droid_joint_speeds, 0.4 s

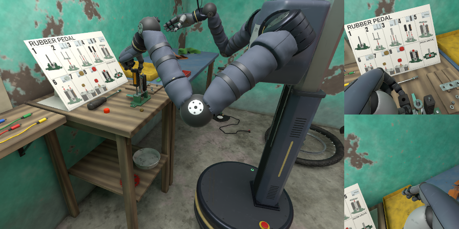R joints 27 52 0 139 35 -90 103, 511 -286 1089, 65 50 -57, 64 -76 7, 96, tips 15 -12 123, 21 106 124, 4 106 125, -13 107 122, -28 104 102. L joints 45 28 -28 108 47 -86 46, 576 102 957, -3 -42 -91, -100 9 -1, 9, tips 15 -30 124, 15 -63 125, 6 -45 63, -10 -42 56, -22 -42 51. Torso joints 631. Base. Camera 271 870 1190, 16 -86 -48, -98 -20 3

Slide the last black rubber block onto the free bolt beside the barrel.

[0.01, 0.00, 0.00, 0.00, 0.00, 0.00, 0.00, 0.00, 0.000, 0.000, 0.000, 0.000, 0.000, 0.000, 0.000, 0.000, 0.000, 0.000, 0.000, 0.000, 0.000, 0.000, 0.000, -0.16, 0.04, -0.07, -0.02, -0.07, 0.21, -0.03, 1.00, 0.000, 0.000, 0.000, 0.000, 0.000, 0.000, 0.000, 0.000, 0.000, 0.000, 0.000, 0.000, 0.000, 0.000, 0.000, -0.001, 0.000, 0.000, 0.000]
